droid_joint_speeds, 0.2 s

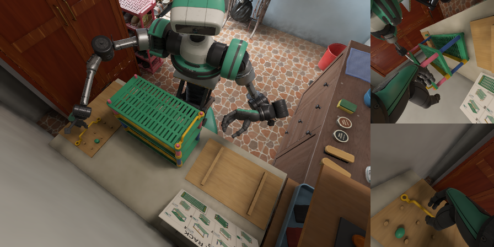R joints 110 46 -118 67 72 -88 112, 598 -442 926, 0 2 -100, 1 -100 -2, 23, tips 15 28 124, 24 66 125, 6 66 125, -10 41 66, -22 39 59. L joints 11 38 40 126 106 -92 -125, 418 299 1115, 91 -35 -22, 40 88 27, 34, tips 15 -22 124, 21 -71 125, 4 -71 125, -13 -72 121, -27 -74 109. Torso joints 241. Base. Camera 793 245 1820, -43 -17 -89, -39 92 1

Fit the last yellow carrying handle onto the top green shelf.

[-0.26, -0.16, 0.01, -0.45, 0.08, 0.04, 0.16, 0.75, 0.000, 0.000, 0.000, 0.000, 0.000, 0.000, 0.000, 0.000, 0.000, 0.000, 0.000, 0.000, 0.000, 0.000, 0.000, -0.01, -0.01, 0.00, 0.00, -0.01, 0.00, -0.01, 0.65, 0.000, 0.000, 0.000, 0.000, 0.000, 0.000, 0.000, 0.000, 0.000, 0.000, 0.000, 0.000, 0.000, 0.000, 0.000, 0.003, 0.000, 0.000, 0.00]
